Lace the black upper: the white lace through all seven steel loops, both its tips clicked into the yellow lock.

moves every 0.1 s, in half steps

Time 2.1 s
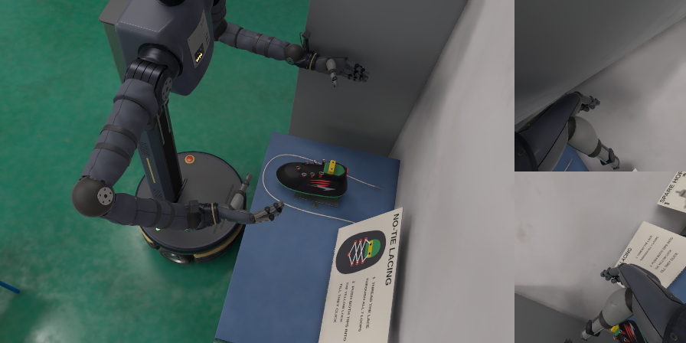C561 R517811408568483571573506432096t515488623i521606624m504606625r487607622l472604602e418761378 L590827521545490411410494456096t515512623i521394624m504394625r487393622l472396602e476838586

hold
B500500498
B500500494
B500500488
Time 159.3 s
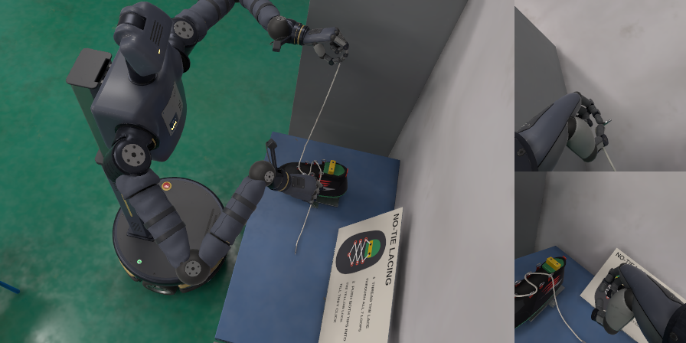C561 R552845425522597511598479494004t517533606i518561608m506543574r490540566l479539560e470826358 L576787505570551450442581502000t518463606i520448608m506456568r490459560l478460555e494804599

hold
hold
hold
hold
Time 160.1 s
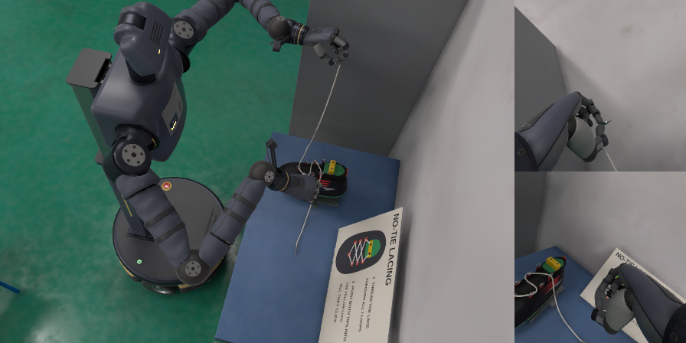C561 R552845425522597511598479494004t517533606i518561608m506543574r490540566l479539560e470826358 L576786505570551450442581502000t518463606i520448608m506456568r490459560l478460555e494804599

hold
hold
hold
hold
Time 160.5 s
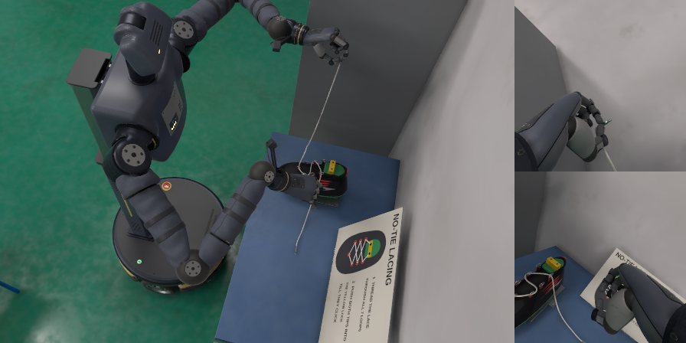C561 R552845425522597511598479494004t517533606i518561608m506543574r490540566l479539560e470826358 L576786505570551450442581502000t518463606i520448608m506456568r490459560l478460555e494804599

hold
hold
hold
hold
R503510507501498503500 L500510500502500501500
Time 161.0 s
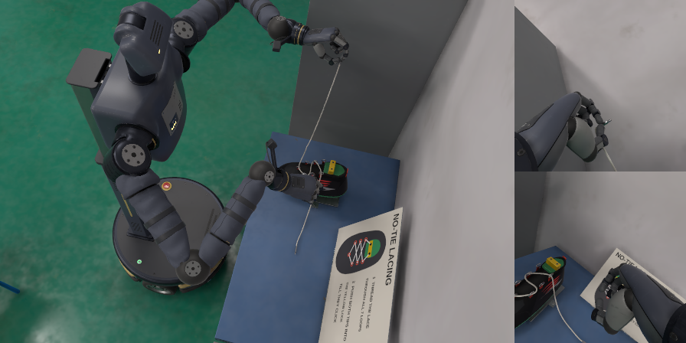C561 R552845425522597511598479494004t517533606i518561608m506543574r490540566l479539560e470826358 L576786505570551450442581502000t518463606i520448608m506456568r490459560l478460555e494804599

R509526515501496506500 L498522499
R516548527500492507500 L499538497502500504500
R521564537498488511500 L499552497504500505500
R524576544499486513500e526520533 L498562499503502507500
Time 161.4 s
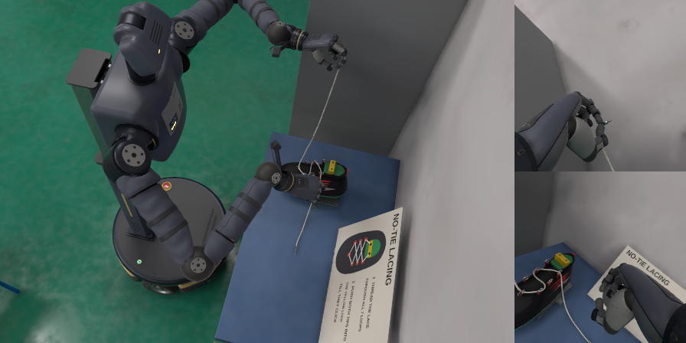C561 R555855430515598512599485500004t517533606i518561608m506543574r490540566l479539560e474830363 L576794504568554451440580504000t518463606i520448608m506456568r490459560l478460555e493806600

R524578544500486514500e527518536 L497568498503502507500
R524572541500488512500e524520537 L495570497506502506500
R520562536501490510500 L490572494506502506500
R511544524500492507500 L481578493504504505500e488510504
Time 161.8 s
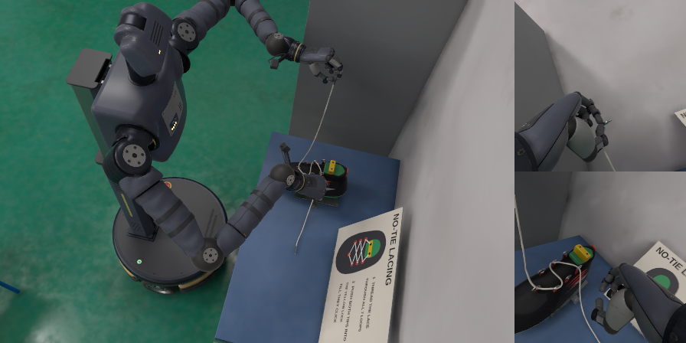C561 R560871439504599513599495509004t517533606i518561608m506543574r490540566l479539560e479834371 L574810503565559452436577508000t518463606i520448608m506456568r490459560l478460555e491810600

R507522512 L474584493505506503500
R502508504 L469588492506506502500
R499502502500500500500 L466590490504506500500
L466590490503508502500
